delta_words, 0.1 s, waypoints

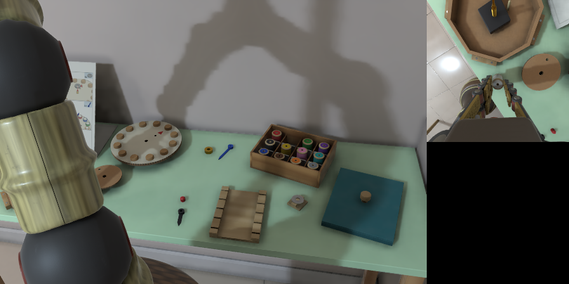R -416 787 824, 0 100 0, 63 0 78, 28. Base. Camera 843, -3 61 79, 100 5 0

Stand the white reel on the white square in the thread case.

R left 1 up 20 tipaway 0 close 28 B501500500
